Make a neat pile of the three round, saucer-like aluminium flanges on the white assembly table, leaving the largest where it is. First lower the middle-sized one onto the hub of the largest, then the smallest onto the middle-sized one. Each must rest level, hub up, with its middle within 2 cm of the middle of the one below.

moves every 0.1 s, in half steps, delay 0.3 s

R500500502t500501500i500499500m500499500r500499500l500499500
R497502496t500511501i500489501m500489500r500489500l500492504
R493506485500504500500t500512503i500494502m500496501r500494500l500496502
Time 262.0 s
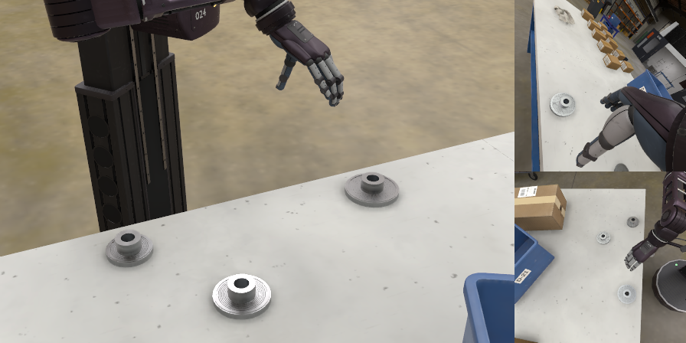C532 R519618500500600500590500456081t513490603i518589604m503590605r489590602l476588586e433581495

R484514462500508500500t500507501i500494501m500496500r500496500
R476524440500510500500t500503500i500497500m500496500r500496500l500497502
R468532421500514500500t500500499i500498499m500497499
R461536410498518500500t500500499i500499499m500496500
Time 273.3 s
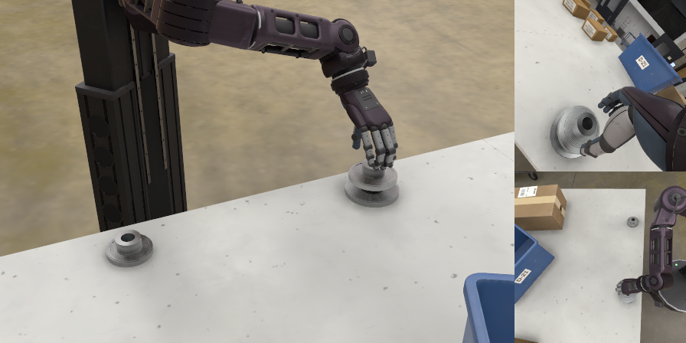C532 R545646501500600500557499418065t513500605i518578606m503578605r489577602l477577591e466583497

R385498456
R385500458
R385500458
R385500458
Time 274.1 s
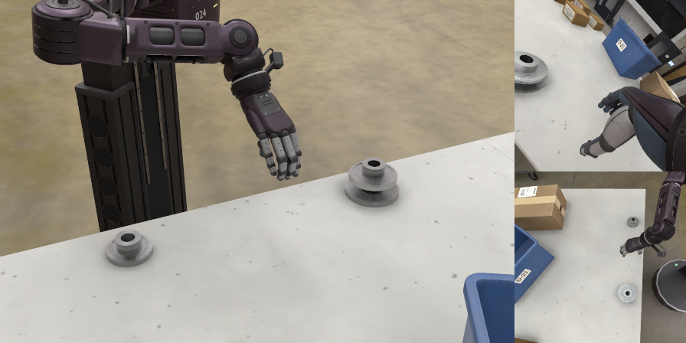C532 R501643484500600500557499418065t513500605i518578606m503578605r489579602l477577591e417593497

R387502456
R387504458
R387506456
R389510455e441528563
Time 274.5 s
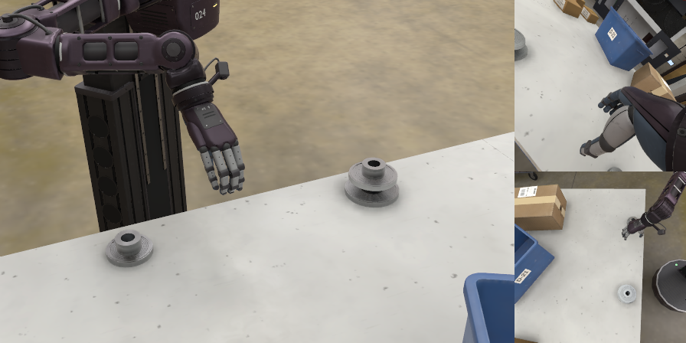C532 R481643476500600500557499418065t513500605i518578606m503578605r489579602l477577591e400600506

R398522459e456524554
R413532465e468520543
R445536479e481514528
R476534491
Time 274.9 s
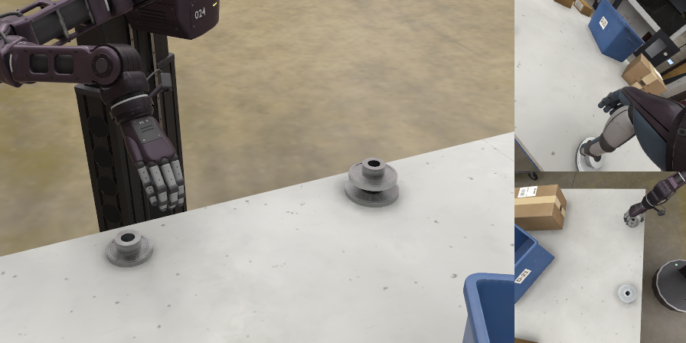C532 R457645466501600500557500418065t513500605i518578606m503578605r489579602l477577591e385609521

R498522500
R504512501
R504504501500500500500
hold
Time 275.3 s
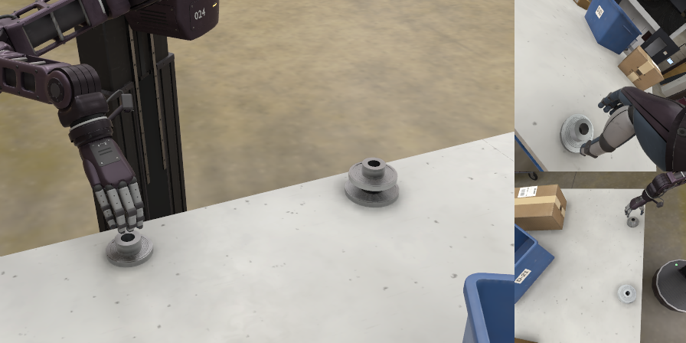C532 R447651462500600500557500418065t513500605i518578606m503578605r489579602l477577591e382611525

hold
hold
hold
hold
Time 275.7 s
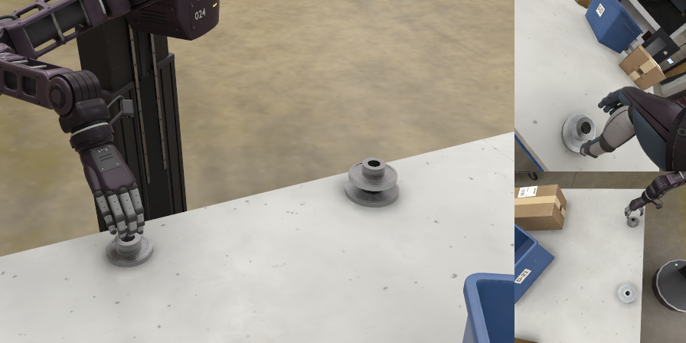C532 R447652462500600500557500418065t513500605i518578606m503578605r489579602l477577591e382611525

R504500501
R506500501
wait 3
R502508502t500504500i500497500m500495500r501494500l499495501
R502520502l499495501
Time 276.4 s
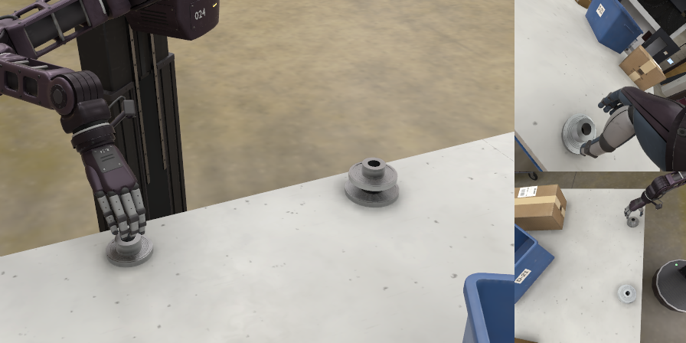C532 R447653462500600500557500418065t513500605i518578606m503578605r489579602l477577591e383611525

R502534500t500504500i500497500m500495500r500494500l500496500
R502540500t500504500i500497500m500495500r500495500l500500499
R502538500t500504500i500497500m500495500r500495500l499501499e503492493
R502528502t500504500i500497500m500495500r500495500l499502498e501486494
R502522502t500504500i500496500m500495500r500495500e501486494
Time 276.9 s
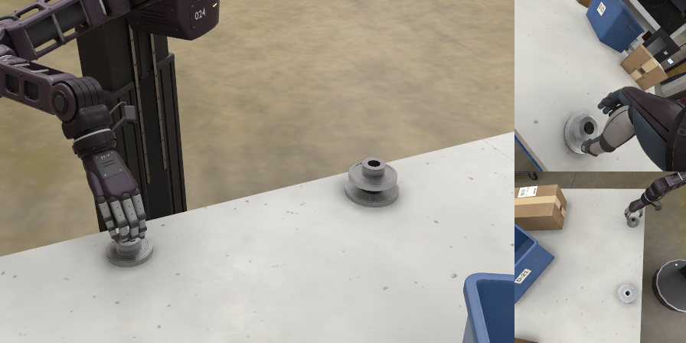C532 R448657462501600500557500418057t513504605i518575606m503573605r490573602l478569593e383611524

R502516502t500504500m500495500r500495500e503488493
Rt500504500i500496500m500495500r500495500l500498499e501490496
Rt500504500i500496500m500495500r500496500l500495500
R502500502t500504500i500496500m500495500r500496500l500494500
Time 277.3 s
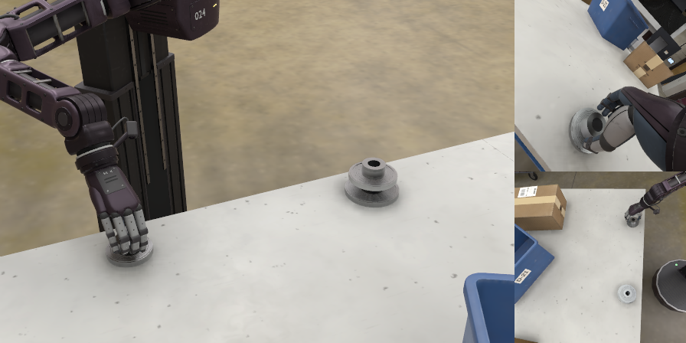C532 R448663462500600500557500418047t513509605i518571606m503567605r490566602l477569592e383609523

Rt500501500i500495500m501500500r500496500l500494500
Rt500499500i500495500m500501500r500496500l500495500
Ri500494500r500496500l500495500
Ri500494500r500496500l500495500
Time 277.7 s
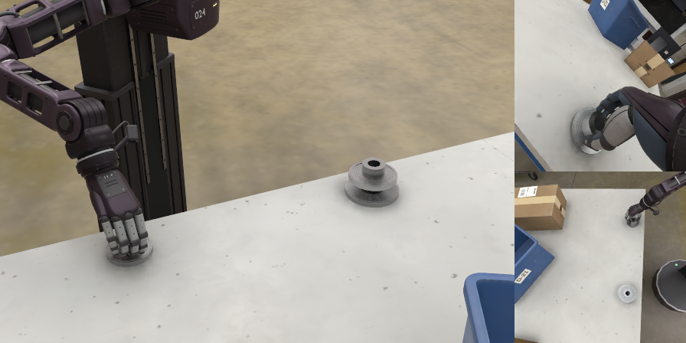C532 R448664462500600500557500418040t513512605i518566606m503562605r490561602l477564592e383608523

Ri500494500r500496500l500495500
Ri500493500r500496500l500495500
Rt500506499i500497499m500498499r500500501l500499500
Rt500512498i500496498m500497499r500501500l500501500
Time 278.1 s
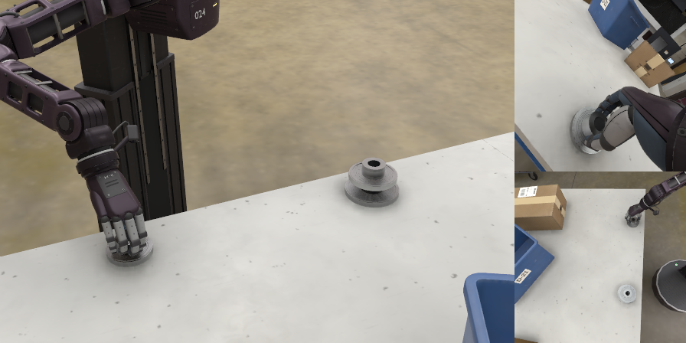C532 R448664462500600500557500418038t513511605i518560606m503564605r490557602l477559592e383608523

Rt501518497i500495498m500496499
Rt501515498i500492498
Rt501514498i499490498m500495499r500499500l500499500
hold
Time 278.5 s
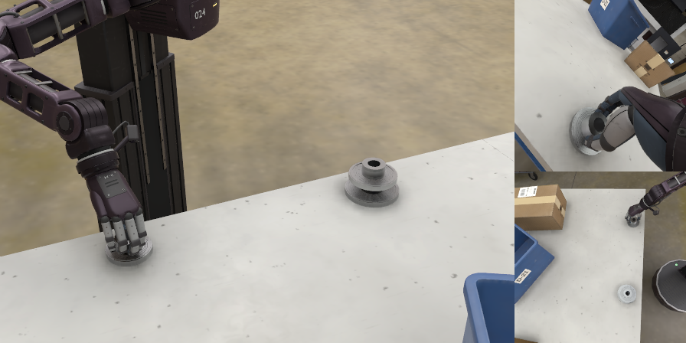C532 R448664462500600500557500418035t512513604i518559605m503562605r490555602l477556592e383608523

hold
R502490502
R502478502
R505454503500498500500
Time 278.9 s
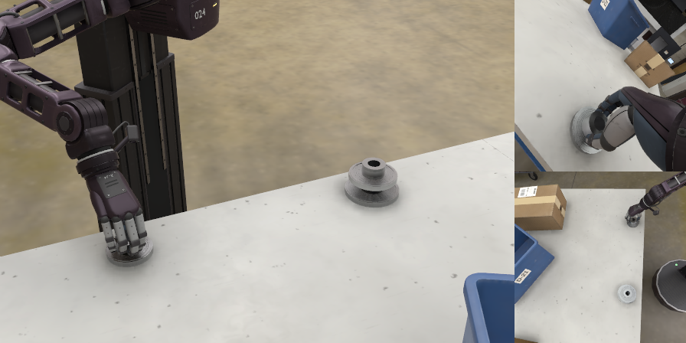C532 R448664462500600500557500418034t513514604i518559606m503562605r490554602l477556592e383608523

R511434506e500490498
R536422517500496500500e509488486
R565422528500496500500e523490471
R589438537500494502500
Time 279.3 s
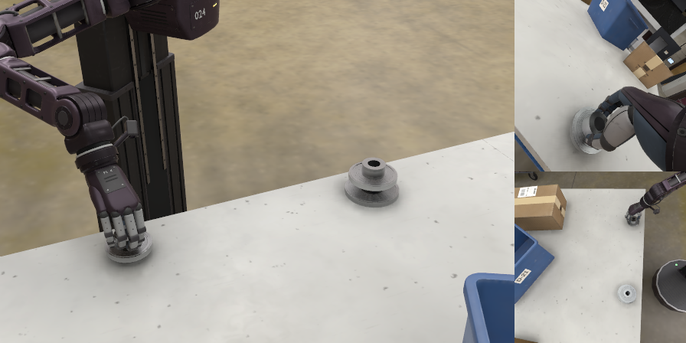C532 R448658462501600500558500418034t513514604i517559606m503562605r490554602l477556592e382606523

R602456541
R609472543500494500500
R611482545500494500500
R612486547500492500500
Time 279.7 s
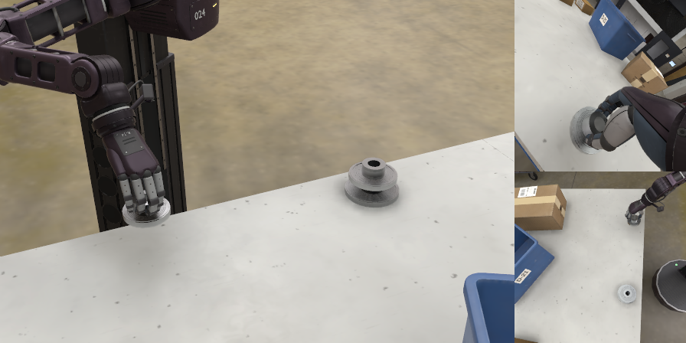C532 R460645467500600500560500420034t513514604i517559606m503562605r490554602l477556592e388603516

R612488547500494500500
R612488547500492500500
R610490547500492500500
R610488547500492500500
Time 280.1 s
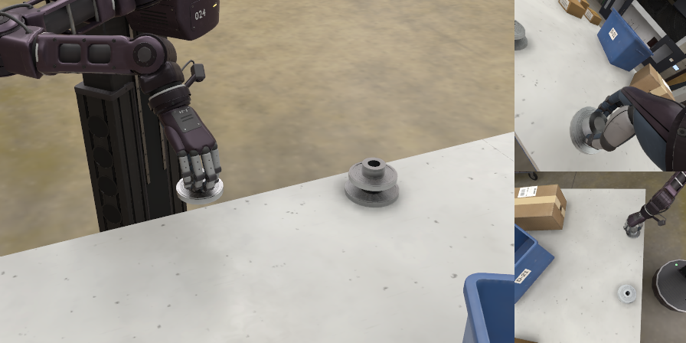C532 R479642474500600500563500422034t513514604i517559606m503562605r490554602l477556592e398599507

R610488547500494498500
R612486549500494498500e611464473
R612488549500494500500e613462481
R610486547500494500500e615464491
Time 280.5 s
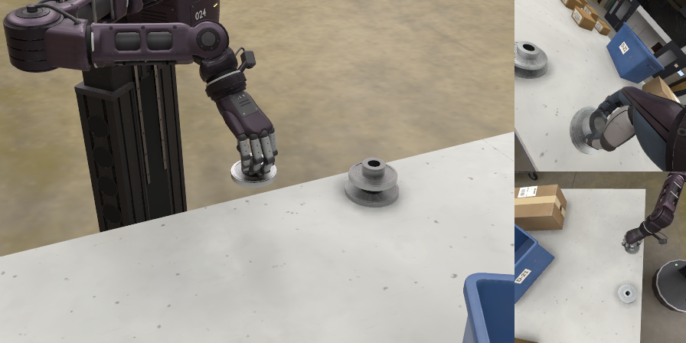C532 R503640484499600500567500426034t513514604i517559606m503562605r490554602l477556592e422591496

R608488548500494500500e616474501
R608490548e612480508
R608496548500496498500e611484516
R601506543500496498500
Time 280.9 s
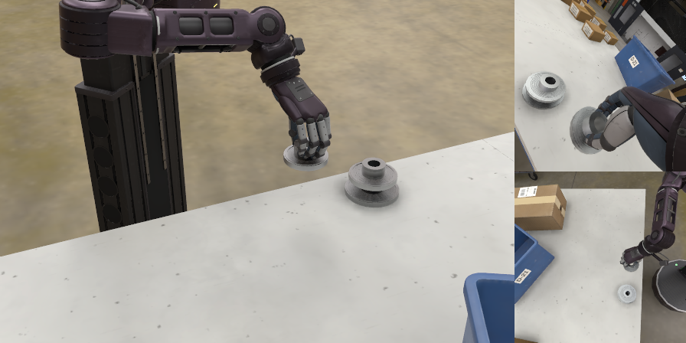C532 R522638492499600500569500428034t513514604i517559606m503562605r490554602l477556592e440586493

R587514537
R554522526500498500500
R523524514
R501518504
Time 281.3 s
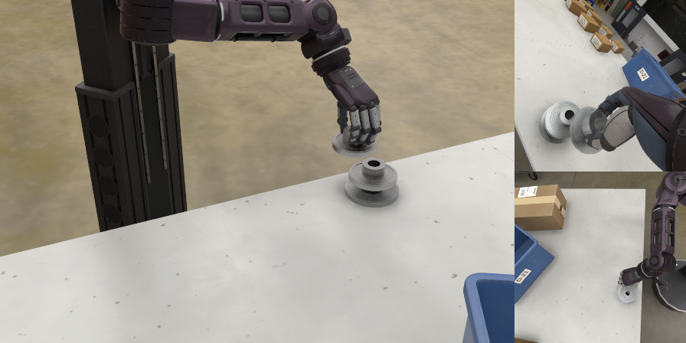C532 R543638500500600500572500430034t513514604i517559606m503562605r490554602l477556592e462583496

R498508500
R498502502
hold
hold
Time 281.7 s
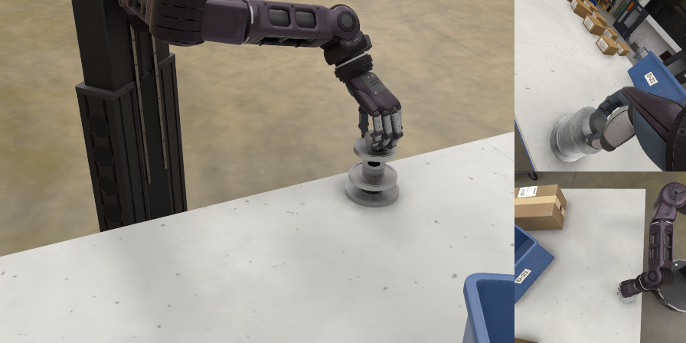C532 R550643503499600500572501431034t513514604i517559606m503562605r490554602l477556592e470584498

hold
hold
hold
R496496503
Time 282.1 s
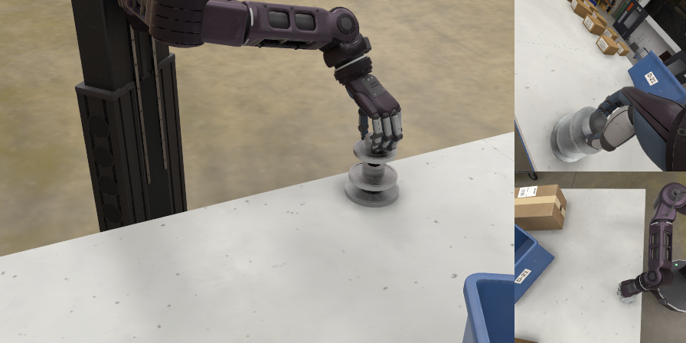C532 R550643503500600500572501431034t513514604i517559606m503562605r490554602l477556592e470585498

R495496503
hold
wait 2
R501506504
R500514502
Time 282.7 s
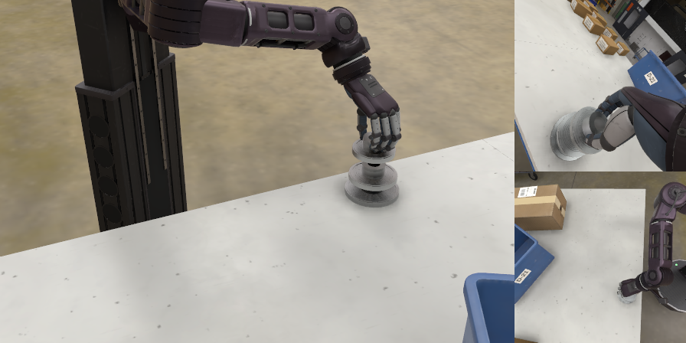C532 R550643503500600500572500431034t513514604i517559606m503562605r490554602l477556592e469585498

R500520502500498498500
R502518502
R500516502
R500510502
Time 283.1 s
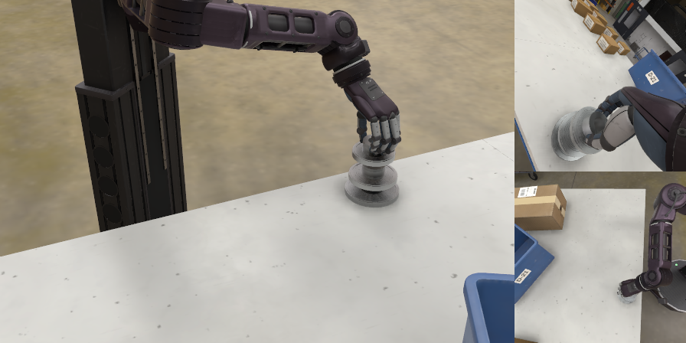C532 R550645503500600500572501431034t513514604i517559606m503562605r490554602l477556592e470585498

R500504502
hold
hold
hold
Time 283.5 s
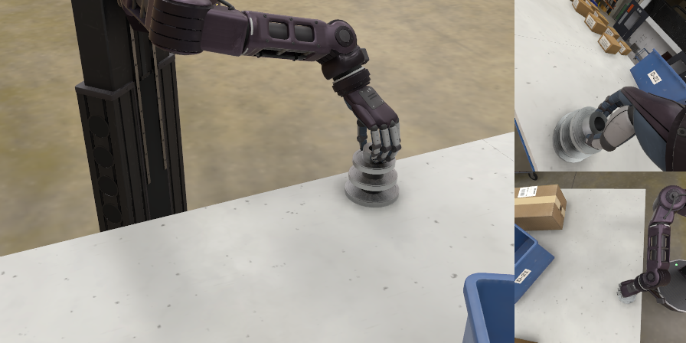C532 R550649503500600500573500431034t513514604i517559606m503562605r490554602l477556592e470587498

R498500502t500507499i500495499m501497499
Rt500499500i500499500m500499500
Rt500498500i500502500m500502500r500502500l500502500
R498498502t500496500i500505500m500505500r500505500l500505500
R498490502t500491500i500515499m500511500r500512500l499515500
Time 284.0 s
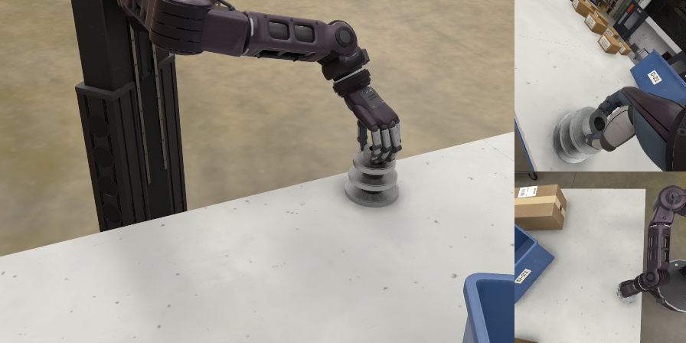C532 R550649503501600500573500431035t513513604i517559606m503562605r490554602l477556592e470588498

R499476504498500500500t500482499i500524499m500520500r500526500l498523498
R499454504t500487500i500519499m500516500r500522500l499521497
R495434507i500510500r500516500l501513496
R487418515
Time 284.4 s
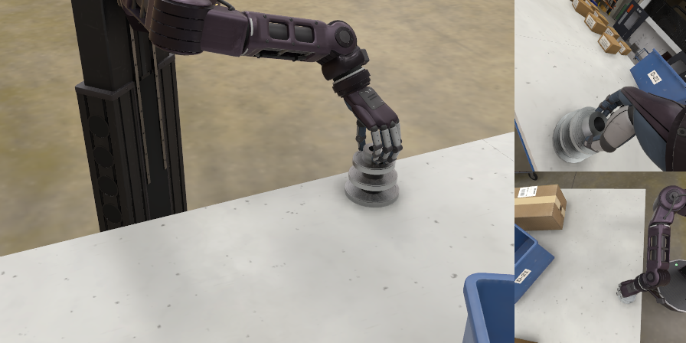C532 R550648503500600500573500431045t512508604i518565606m503567605r490559602l476562592e470587498

R478408525e480446502
R471414530i500499500e479434506
R470430533e478428511
R475452526e482446510
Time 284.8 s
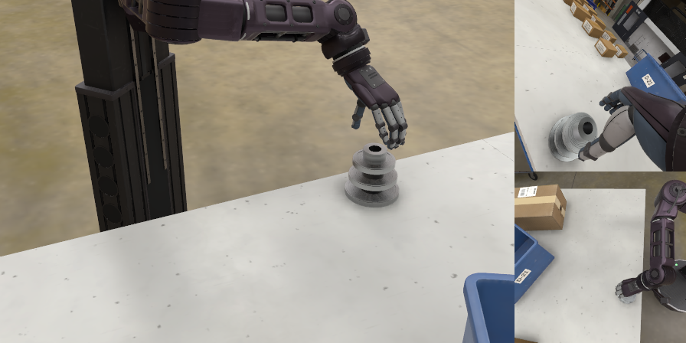C532 R549637504500600499573499431075t512495604i518584605m503583605r490583603l476582589e468582498

R483468518e487466507
R492484510e495484503
hold
hold
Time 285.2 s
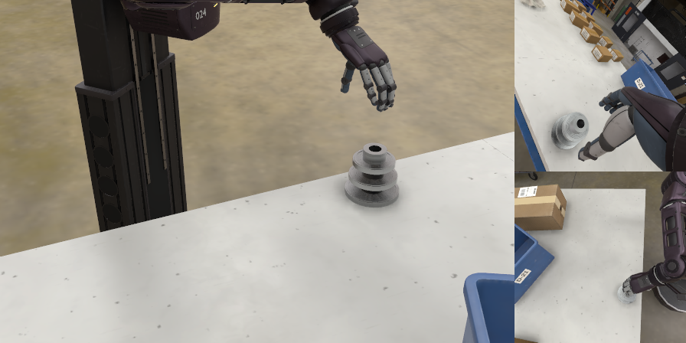C532 R544623510501600499573499431075t512495604i518583605m503583605r490583603l477581589e463569500

hold
hold
hold
hold
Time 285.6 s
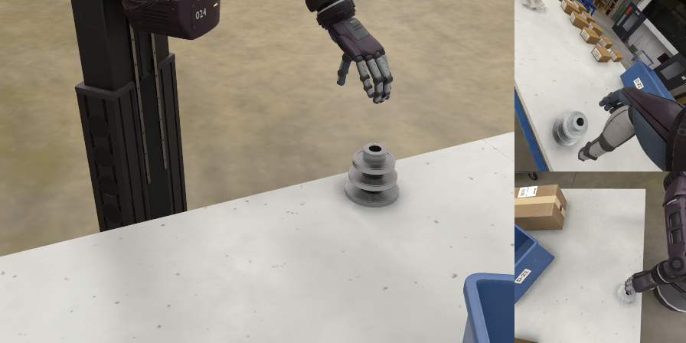C532 R543621510500600499573499431075t512495604i518583605m503583605r490583603l477581589e463568500

hold
hold
hold
hold
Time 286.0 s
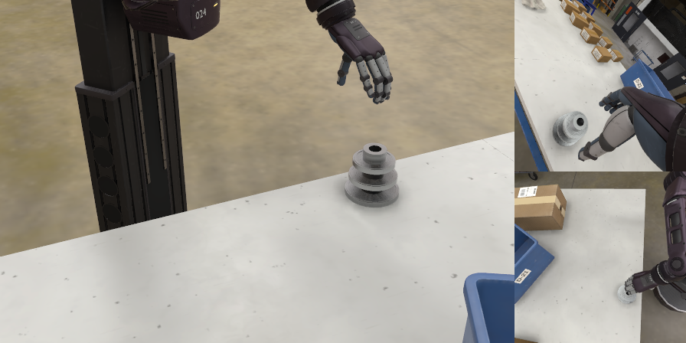C532 R543621510500600499573499431075t512495604i518583605m503583605r490583603l477581589e463568500

hold
hold
hold
hold
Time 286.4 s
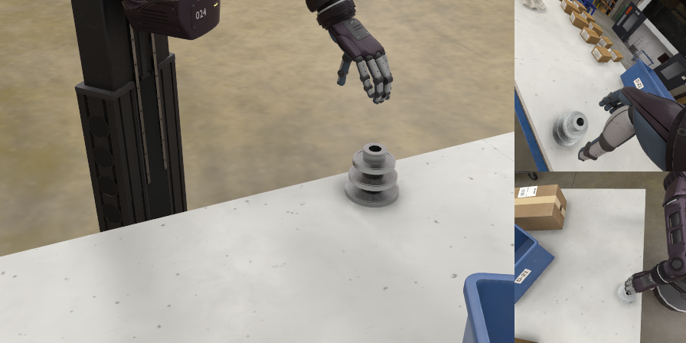C532 R543621510500600499573499431075t512495604i518583605m503583605r490583603l477581589e463568500

done
